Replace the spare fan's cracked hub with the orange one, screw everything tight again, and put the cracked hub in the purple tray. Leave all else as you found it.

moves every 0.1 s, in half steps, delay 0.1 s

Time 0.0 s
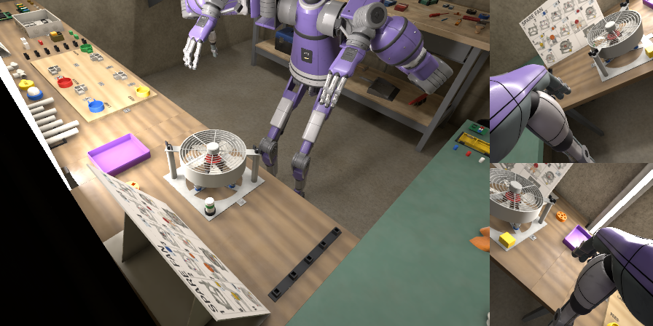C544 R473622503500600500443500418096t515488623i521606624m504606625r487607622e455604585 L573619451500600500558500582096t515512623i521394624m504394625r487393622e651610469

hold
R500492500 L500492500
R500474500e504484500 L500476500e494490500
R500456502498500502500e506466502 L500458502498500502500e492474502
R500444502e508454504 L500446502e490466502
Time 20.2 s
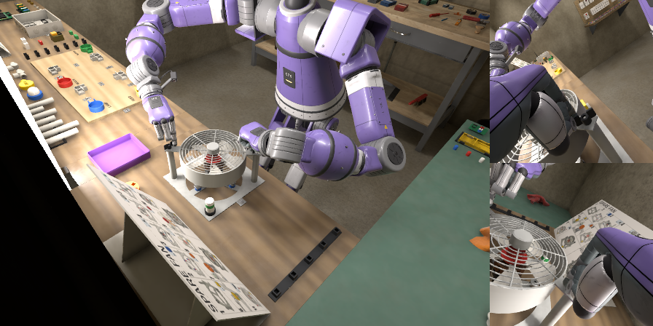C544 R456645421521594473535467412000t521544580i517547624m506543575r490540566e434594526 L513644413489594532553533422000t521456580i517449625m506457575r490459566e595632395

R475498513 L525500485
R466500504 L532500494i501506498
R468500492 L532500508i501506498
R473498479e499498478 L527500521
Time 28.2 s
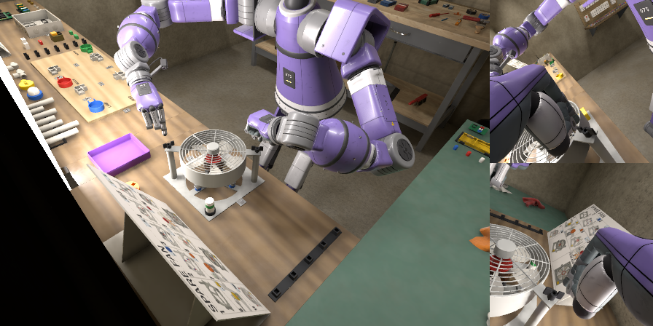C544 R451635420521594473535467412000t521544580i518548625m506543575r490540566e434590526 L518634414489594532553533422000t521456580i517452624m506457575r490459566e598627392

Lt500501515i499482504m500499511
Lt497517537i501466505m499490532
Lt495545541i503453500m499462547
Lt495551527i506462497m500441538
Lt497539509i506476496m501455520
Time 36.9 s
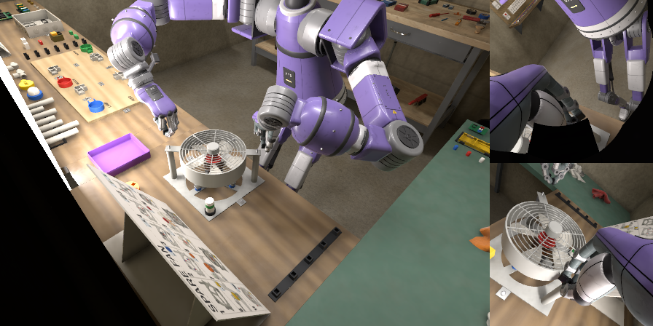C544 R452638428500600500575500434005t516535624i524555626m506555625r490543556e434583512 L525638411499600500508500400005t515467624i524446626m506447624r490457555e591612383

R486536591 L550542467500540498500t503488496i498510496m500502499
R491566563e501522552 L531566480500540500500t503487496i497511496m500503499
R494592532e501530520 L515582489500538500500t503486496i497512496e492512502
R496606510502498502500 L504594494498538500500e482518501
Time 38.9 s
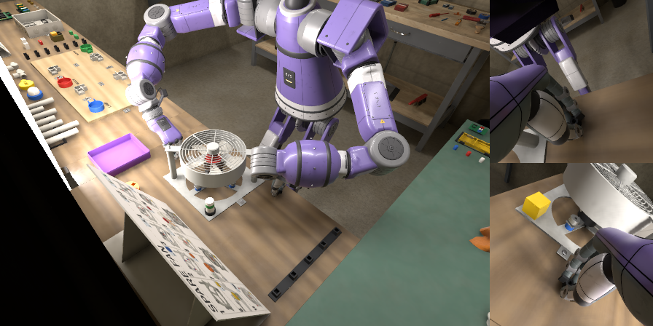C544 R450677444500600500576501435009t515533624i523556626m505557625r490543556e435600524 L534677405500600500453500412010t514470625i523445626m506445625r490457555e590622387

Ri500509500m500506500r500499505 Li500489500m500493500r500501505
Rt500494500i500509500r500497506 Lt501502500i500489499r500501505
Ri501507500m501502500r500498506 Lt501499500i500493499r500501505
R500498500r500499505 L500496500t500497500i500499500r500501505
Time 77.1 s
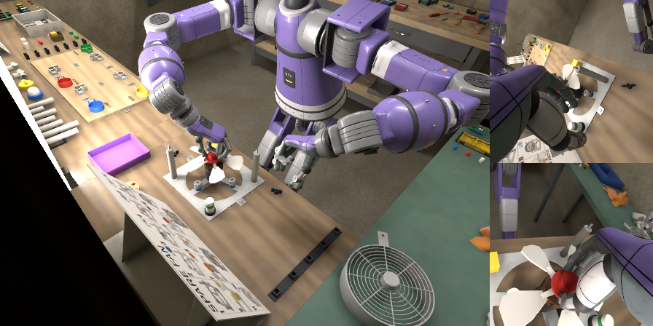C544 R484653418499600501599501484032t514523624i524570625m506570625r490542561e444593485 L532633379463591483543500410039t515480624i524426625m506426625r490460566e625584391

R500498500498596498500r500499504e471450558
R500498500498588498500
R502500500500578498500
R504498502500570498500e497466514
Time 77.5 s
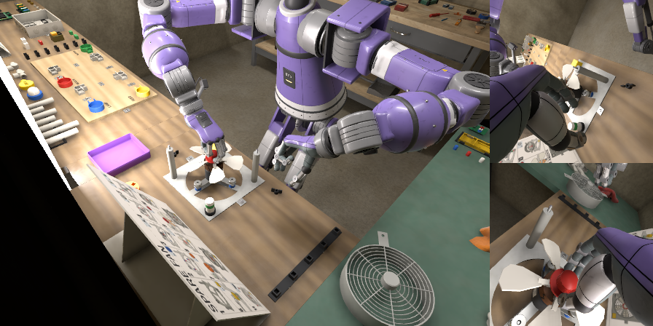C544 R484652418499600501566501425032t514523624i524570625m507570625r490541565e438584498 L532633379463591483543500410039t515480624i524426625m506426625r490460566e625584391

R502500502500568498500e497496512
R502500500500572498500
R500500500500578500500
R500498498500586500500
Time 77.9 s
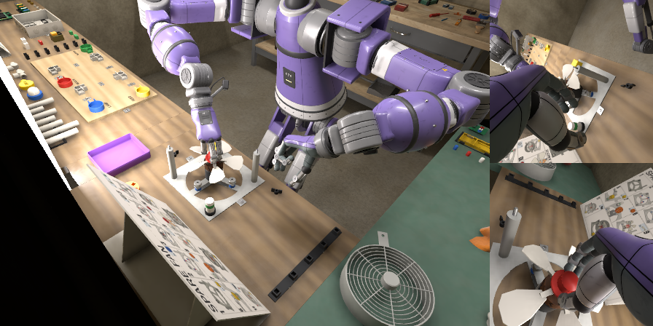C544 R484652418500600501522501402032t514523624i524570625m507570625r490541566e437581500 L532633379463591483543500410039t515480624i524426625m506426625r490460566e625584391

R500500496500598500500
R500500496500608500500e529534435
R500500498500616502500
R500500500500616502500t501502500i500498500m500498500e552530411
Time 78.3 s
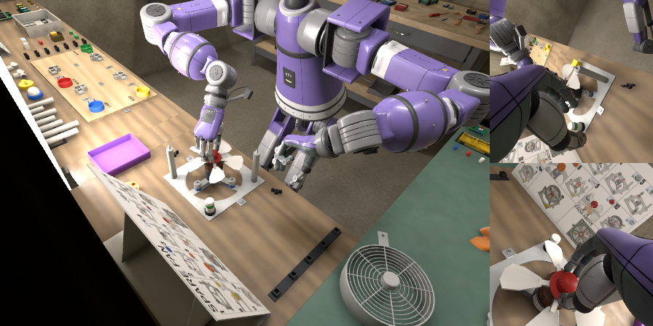C544 R484652418501600500452501412032t514523624i524570625m507570625r490541566e440589493 L532633379463591483543500410039t515480624i524426625m506426625r490460566e625584391

R500502500502614500500t501505500i500495500m500495500e560528413
R502502500502616500500e564498413
R502502502504616500500t500499500i500495500m500495500e568466415
R500500500504612502500t501507498i499497499m500497499e566446425
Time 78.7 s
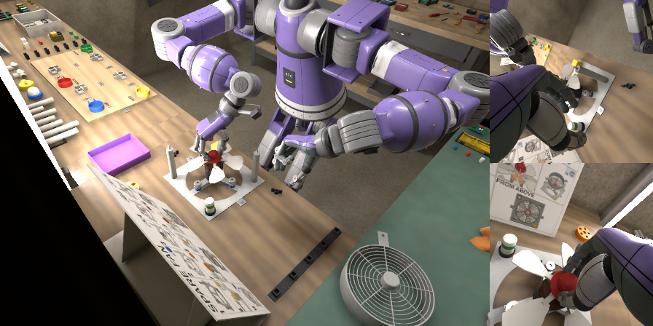C544 R484652418501600499403501475026t515526624i524566625m507566625r490541566e451594475 L532633379463591483543500410039t515480624i524426625m506426625r490460566e625584391

R500500500502572502500t503527491i498488496m499489495r500500498e546454452
R502498500502520502500t506545479i497480492m499481490r500500497e517464481
R500498500500462500500t507548473i497477490m498476487e492458506
R498498500500420500500t507547473i496475489m499475487r500500497
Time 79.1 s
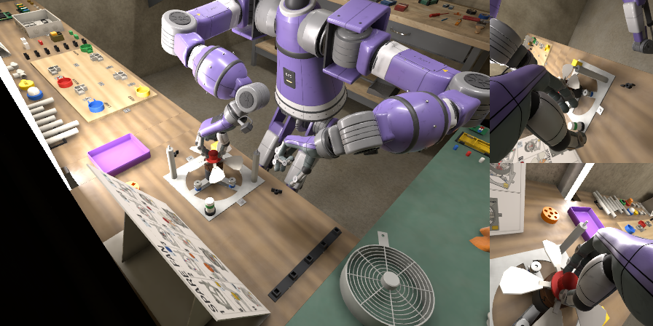C544 R484652417500600500401500513021t515529624i524564625m507565625r490541563e460585465 L533633379463591483543500410039t515480624i524426625m506426625r490460566e625584391

R498498500500396500500t507546474i496476490r500500497
R498498500500388500500t506543478i497479492m495478490
R498496502500384500500t503538482i501480493m501482492r500501497
R498496500498382500500t500533486i498484494m502486493e442472585
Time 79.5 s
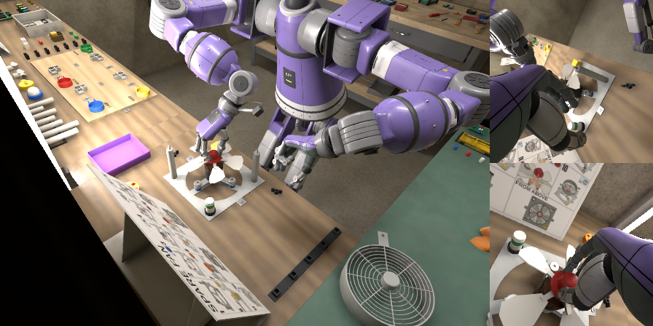C544 R484652418500600501425501434020t518529624i523565625m505564625r490541560e449576478 L532633379463591483543500410039t515480624i524426625m506426625r490460566e625584391

R500498498498382500500t499526491i499487496m501489495r500501497
R500498500498382500500t497519494i500490497m501492497e462466578
R500498500500390500500t497516495i500492498m501493497r500501498
R502500502500392498500t498514496i499493498m500493497e507430520
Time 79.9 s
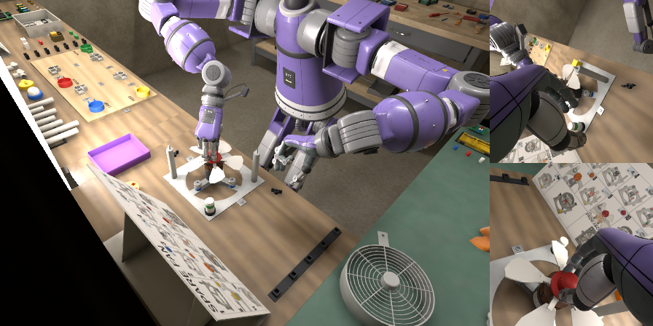C544 R484652418499600501497501400022t515528624i524565625m506565625r490542557e441569492 L532633379463591483543500410039t515480624i524426625m506426625r490460566e625584391

R502498502498416498500t500517495i498491497m500491496r500501499
R500498500498452498500t502523492i498488496m500486494
R504500500500470498500t504532487i498484494m500482492e546436462 Le500500498
R504498498498478500500t504531488m499483493
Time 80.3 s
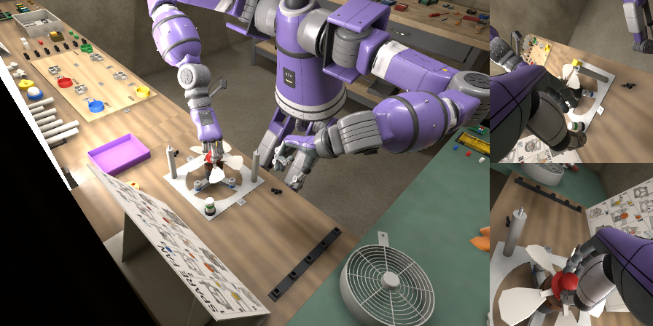C544 R485652418500600501537501407021t513528624i524564625m506565625r490543556e446558490 L532633379463591483543500410039t515480624i524426625m506426625r490460566e625584391

R505498490496482502500t506534485i497484494m499482492e496510498
R500498496498482502500t507538483i496483494m499481491e435592553
R494496502502478498500t506537484i497487495m500485493e435604557
R494496502502478498500t505533487i498489496m499487494
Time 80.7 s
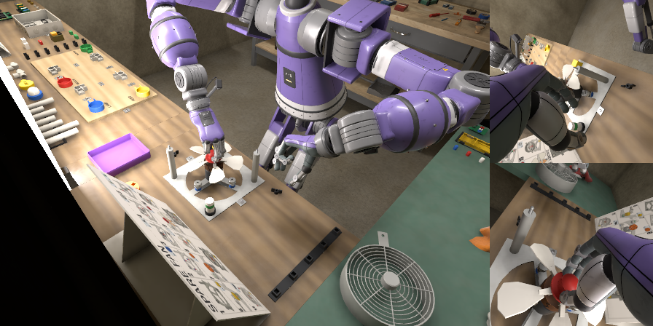C544 R485652418500600500552500415021t514528624i524564625m507565625r490543556e442565493 L532633379463591483543500410039t515480624i524426625m506426625r490460566e625584391

R498496500500478500500t503528490m499487495e483548517
R500496500498480500500t502525491i498488496
R498498500500480500500t502523492i498489496m500488495e489544513
R498498500500462500500t502521493i498490497m499489495e490570508
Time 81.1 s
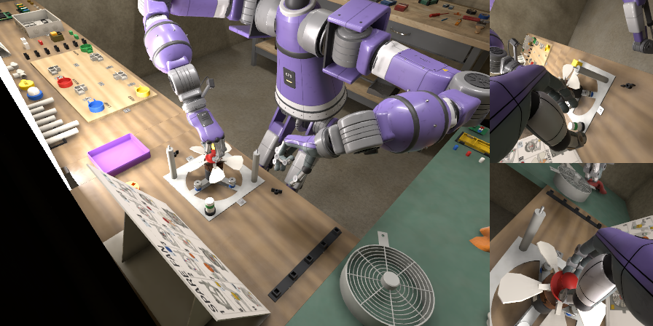C544 R484652418500600500564500423021t515528624i524564625m507565625r490543556e439574496 L532633379463591483543500410039t515480624i524426625m506426625r490460566e625584391

R498498500500434500500t501520494m499489496e498598496
R498498502500412500500t501521493
R498498502500396500500t501522492i498488496m500489495
R498498500500386500500
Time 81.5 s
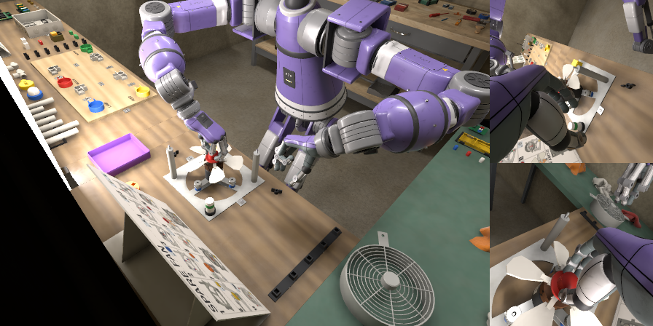C544 R484652418500600500592500461021t516529624i524565625m506565626r490543556e439588494 L532633379463591483543500410039t515480624i524426625m506426625r490460566e625584391

R498498502500384500500t501523492i498487496m500487494e556514409
R498500502498386502500t501527490i498485495m500485493
R498500502498384502500t502529489i498484495m500484493e568492413
R498500502500384502500
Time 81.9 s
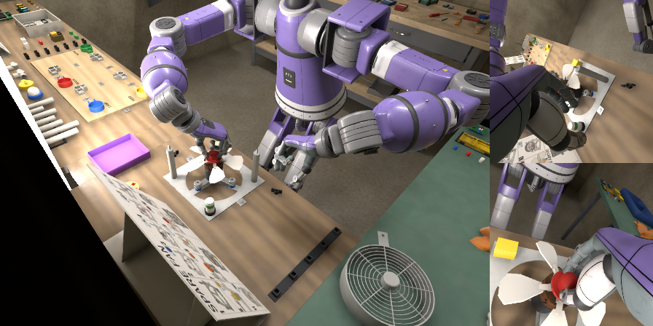C544 R484652418501600499586500552021t514529624i524564625m506565625r490543556e454593472 L532633379463591483543500410039t515480624i524426625m506426625r490460566e625584391

R498500502500386502500i497485495
R498500502500384502500t503527490i497487496m500485494e561482447
R498500502500384502500t503525491i498488496m500487494e548486462
R498500500500394502500t503524492i498489496m499487495
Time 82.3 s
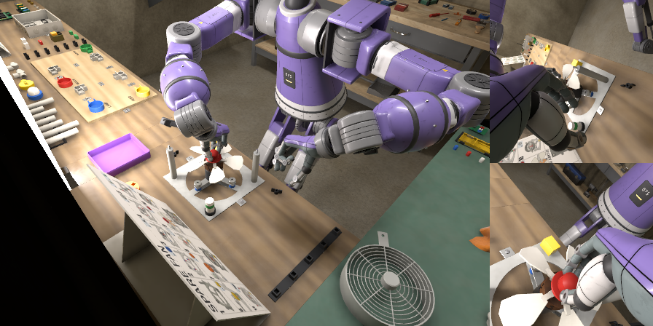C544 R484652418501600500520500598021t513528624i524563625m507565625r490543556e466590461 L533633379463591483543500410039t515480624i524426625m506426625r490460566e625584391

R498500500500434502500t504523493i498490497m499488495
Rt504522493i498491497
Rm500489496
hold
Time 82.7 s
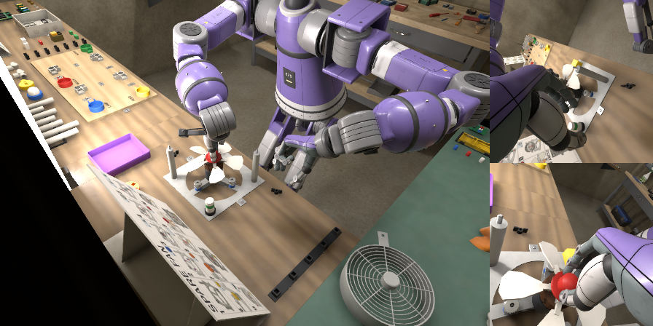C544 R484652418500600500491499600021t514528624i524563625m506565625r490543556e468590459 L533633379463591483543500410039t515480624i524426625m506426625r490460566e625584391

Rt502516496i499493498m500492497
R500500502500504500500t500505499i500498499m500498499
R500500502500506500500t500499500i500501500m500501500
R500500500498506498500t500499500i500502500
R500500500498516498500t500499500i500502500m500502500
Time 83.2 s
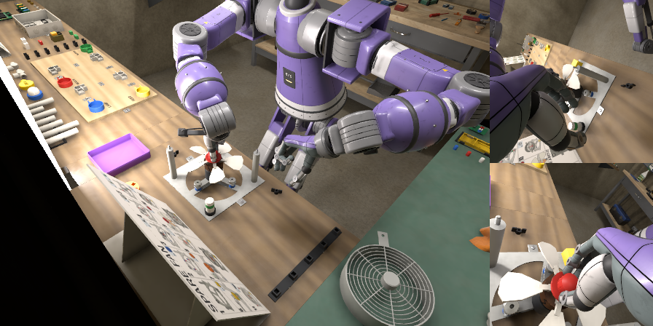C544 R484652418500600501493499600024t514525624i524564625m506566625r490543556e468590459 L532633379463591483543500410039t515480624i524426625m506426625r490460566e625584391

R502500500500552500500t500498500i500503500m500502500
R500500500502590500500t501496500i500504500m500504500
R498500500502610500500m500503500
R498500500500612500500t501498500r500499503e444516549
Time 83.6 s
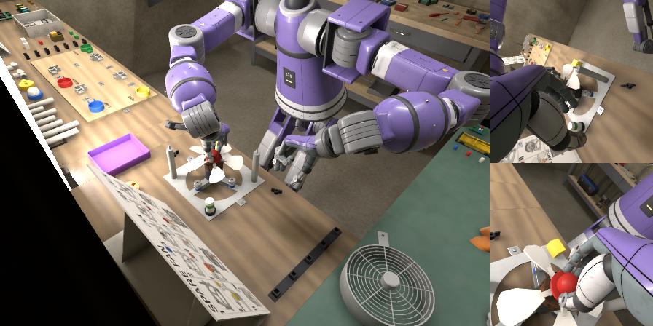C544 R484652418499600500546500589032t514522624i524569625m506569625r490543556e463594463 L532633379463591483543500410039t515480624i524426625m506426625r490460566e625584391

R500500500500612498500t500501500r500498506
R500498500500614498500t500501500i500501500r500497507e430512576
R500500500500614498500m501501500r500499506
R498498500500614500500r500500504e433502593
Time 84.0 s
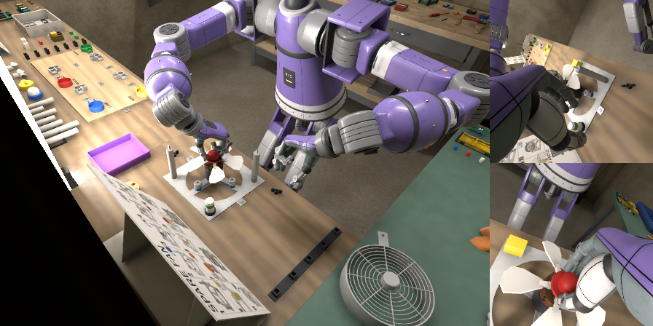C544 R484652418499600500593500537032t514522624i524570625m506570625r490540562e453596473 L532633379463591483543500410039t515480624i524426625m506426625r490460566e625584391

R500500502500612498500t501501500r500500503
R500498500498608498500
R502500500498602498500e462478576
R500500500498596500500
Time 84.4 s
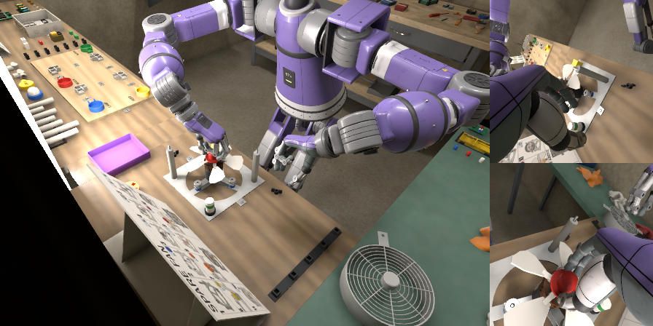C544 R484652418500600501591501459032t515523624i524570625m507571625r490540566e441596492 L532633379463591483543500410039t515480624i524426625m506426625r490460566e625584391

R500498502500588500500
R502500502500582498500
R504500502500582498500e493492518
R504500502500584498500
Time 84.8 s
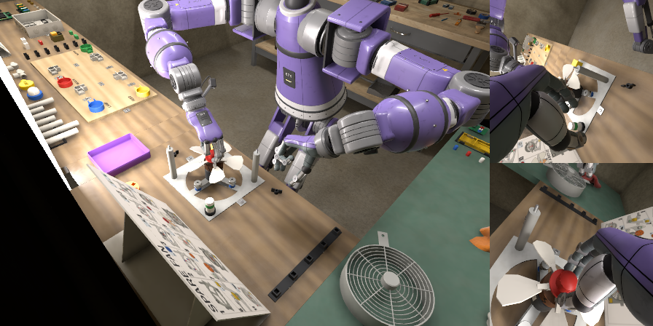C544 R484652418499600501550501413032t515523624i524570625m507571625r490540566e437588501 L532633379463591483543500410039t515480624i524426625m506426625r490460566e625584391

R502500500500586500500
R500498496498590500500
R500500496500600500500
R500500498500610500500e533534434
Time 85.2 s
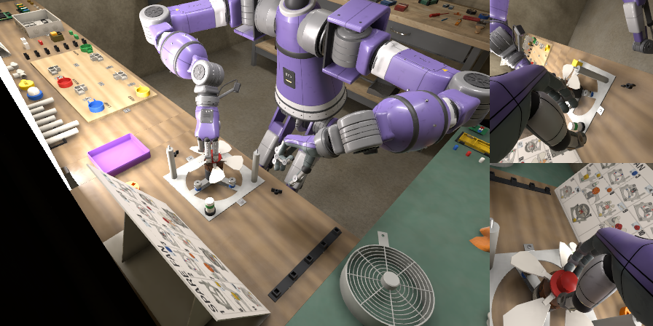C544 R484652418500600501480501402032t515523624i524570625m507571625r490540566e439595498 L532633379463591483543500410039t515480624i524426625m506426625r490460566e625584391

R500500498500612500500
R500500500500614500500e554530411
R502502500502614500500e557508405
R502502500504612502500t500505500i500497500m500496500e559470405
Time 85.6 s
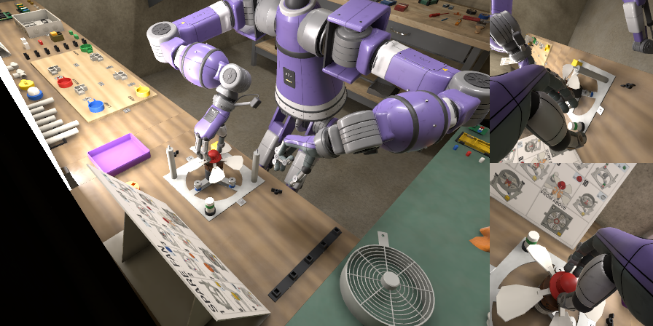C544 R484652418501600499422501438032t515523624i524570625m507571625r490540566e445600486 L532633379463591483543500410039t515480624i524426625m506426625r490460566e625584391

R500500500504614502500i500496500m500495500e564444409
R500500500504614502500t500505500m500495500e562436421
R500500502504612500500t500499500i500496500m500495500e557456439
R500498502502596500500t501507498i499499499m500498499e544484458
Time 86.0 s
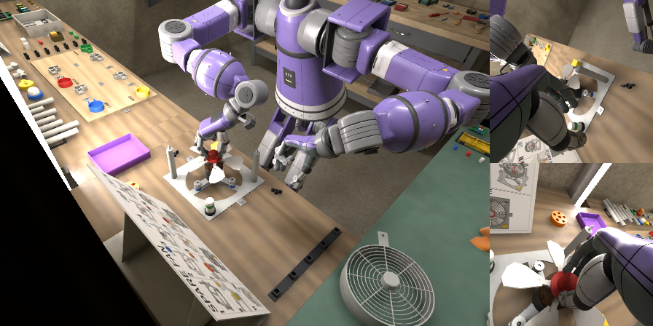C544 R484652418500600499401500514026t514526625i524567625m507566625r490540566e457592468 L533633379463591483543500410039t515480624i524426625m506426625r490460566e625584391

R500498500502552500500t504527491i498489497m499489496r500500498
R500500500502498500500t506545479i497481493m499481490r500500497e502490498
R498498500500444500500t508549472i497477491m498476488e485454511
R498498500498410500500t507547473r500500497
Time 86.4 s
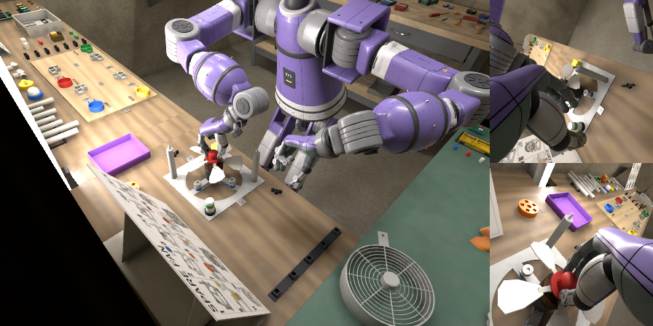C544 R485652418500600500407500538021t515529624i524565625m507565625r490540564e463589463 L533633379463591483543500410039t515480624i524426625m506426625r490460566e625584391

R498498498500390500500t508546475r500500497e458446538
R498498498500386500500t508542478i496482493m493478489
R500498500500386500500t508536484i497486495m493481491r500501497
R500498500498384500500t508529489i498490497m495485494
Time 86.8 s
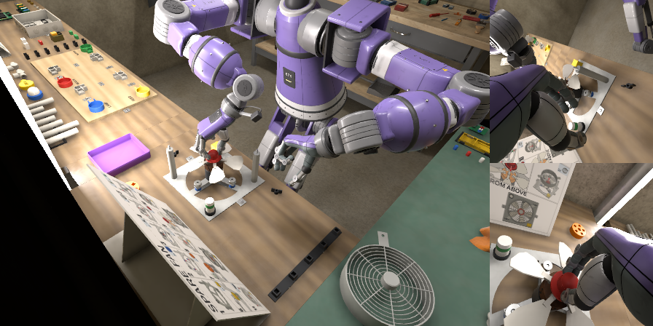C544 R484652418500600500407500463021t512529624i524564624m509566625r490540561e455579470 L532633379463591483543500410039t515480624i524426625m506426625r490460566e625584391

R498498500498388500500t507520494i499493498m498490496r500501497
R498498498498388500500t505513497i499496499m500494498r500501497e452476582
R500498498500386500500t502511497i499496499m500495498
R502498500500392500500t500514496i499494498m500494498r500501498e477464557
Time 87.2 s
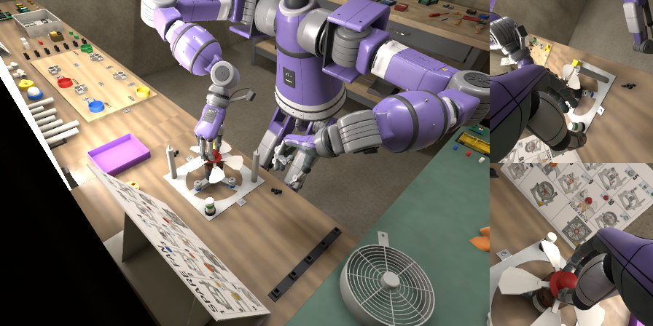C544 R484652418499600501473501404023t517528625i524566625m506565625r490542557e442573490 L532633379463591483543500410039t515480624i524426625m506426625r490460566e625584391

R502500500498404498500t500521493i499490497m500491496r500501499e494452532
R504500502500416498500t501530488i498485495m499485494r500501500
R506498502500430498500t504538482i497481493m499481491
R502498500498452498500t505539482i497480493m499480491e536438468
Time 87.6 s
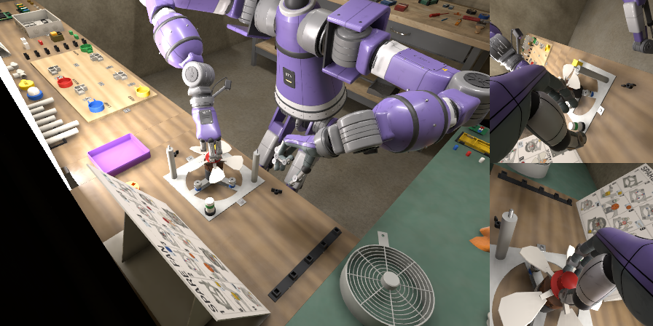C544 R484652418500600501529501404021t515529624i524566625m505565625r490543556e442564493 L532633379463591483543500410039t515480624i524426625m506426625r490460566e625584391

R500498498498466500500
R502498498498472500500t505537482
R502498498498472500500t503532487i497484495m501485493r500501499
R502498500500472500500t501525491i498489497m501490496
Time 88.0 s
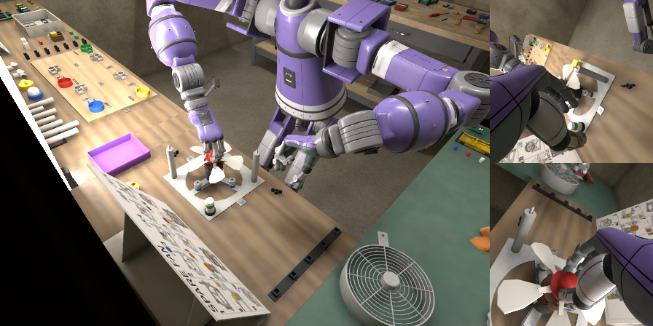C544 R484652418500600500552500415020t516529624i524565625m504563625r490543556e446558490 L533633379463591483543500410039t515480624i524426625m506426625r490460566e625584391

R502498500500472500500t500522492i498490497m501491496e475568521
R502498500500472500500t499516495i499493498m501493497
R500498500500464500500t499513496m501494497e485572513
R500500500500436500500t500515496m500493497r500499500e494598498
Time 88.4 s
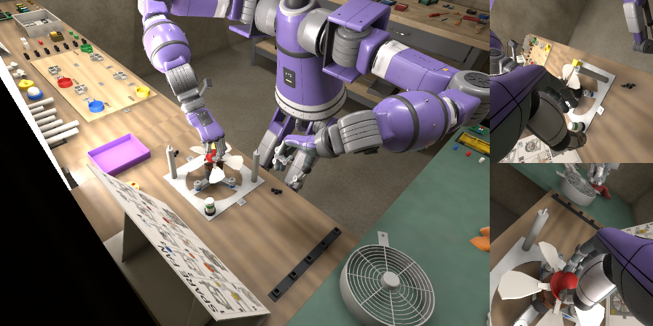C544 R484652418500600500569500427022t515528624i524565625m506565625r490544555e440572495 L532633379463591483543500410039t515480624i524426625m506426625r490460566e625584391

R498502502500412500500t502523493i498489497m500489496
R498502502500396500500t503528490i497487496m499486494
R500502500500390500500t504531488i497485495m500484493
R500502500500388502500t504529489e554516411
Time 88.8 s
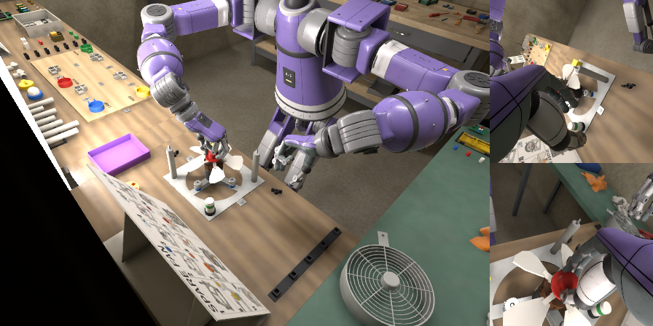C544 R484652418500600500598500483021t513529624i524565625m506565625r490543555e441589490 L532633379463591483543500410039t515480624i524426625m506426625r490460566e625584391

R500502502498386502500t504528489m500485493
R498500502500386502500i498486496m499485494e570494412
R498500502500384502500t505527490i498488496m499486494
R498500500500386504500t506526491
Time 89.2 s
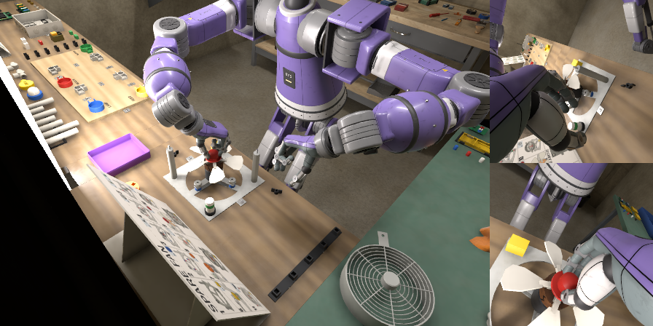C544 R484651418501600500574499567021t513529624i524564625m506565625r490543555e457591468 L532633379463591483543500410039t515480624i524426625m506426625r490460566e625584391

R498502500500384504500t505524492i498489496m500487495
R498500500498386504500t505523493i498490497m500489496
R496500500498394504500t504521493i498491497
R496500500500430504500m500490496
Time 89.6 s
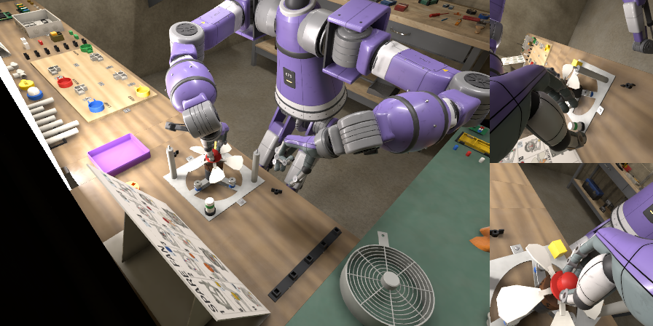C544 R484652418502600500512500599021t514528624i524564625m506565625r490543555e466590461 L533633379463591483543500410039t515480624i524426625m506426625r490460566e625584391

Rt504520493i498492497
R496500502500496502500t503522493i498491497
Rt504525491i498489496m499488495
Rt505530489i498487496m499486494
